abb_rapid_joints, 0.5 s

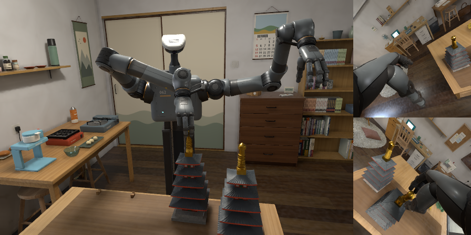R joints 122 47 -99 117 80 -67 99, 529 58 373, -1 1 -100, 100 1 -1, 33, tips 17 22 123, 26 72 124, 6 71 124, -13 40 66. L joints 27 93 17 94 90 -96 12, 497 504 546, 0 -1 -100, -100 0 0, 96, tips 17 13 122, 29 -106 123, 6 -107 125, -18 -107 121. Torso joints 693. Base. Camera 1400 44 681, -96 -3 -28, -2 100 -4
T_ROB_R: MoveAbsJ [121.5,46.9,-98.9,117.5,79.7,-67.5,98.9], vmax, fine, tool0;
T_ROB_R: g_MoveTo 33.2;
T_ROB_R: Set_thumb [17.0,21.7,123.2];
T_ROB_R: Set_index [25.8,71.6,124.3];
T_ROB_R: Set_middle [5.6,71.2,124.4];
T_ROB_R: Set_ring [-13.1,40.2,66.0];
T_ROB_L: MoveAbsJ [27.4,92.7,16.6,94.4,90.2,-96.1,12.4], vmax, fine, tool0;
T_ROB_L: g_MoveTo 96.0;
T_ROB_L: Set_thumb [16.9,12.6,122.0];
T_ROB_L: Set_index [29.1,-106.0,123.5];
T_ROB_L: Set_middle [5.6,-106.9,124.6];
T_ROB_L: Set_ring [-18.0,-107.0,121.0];
Set_torso [693.0];
Set_base [0.0,0.0,0.0];

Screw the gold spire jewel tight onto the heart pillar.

T_ROB_R: MoveAbsJ [111.1,57.4,-91.8,115.9,94.5,-43.6,33.4], vmax, fine, tool0;
T_ROB_R: g_MoveTo 26.0;
T_ROB_R: Set_thumb [17.0,26.9,123.1];
T_ROB_R: Set_index [25.8,66.6,124.3];
T_ROB_R: Set_middle [5.6,65.2,124.4];
T_ROB_R: Set_ring [-13.2,40.3,66.2];
T_ROB_L: MoveAbsJ [27.4,92.7,16.5,94.3,90.2,-96.0,12.3], vmax, fine, tool0;
Set_base [-0.1,0.0,0.0];
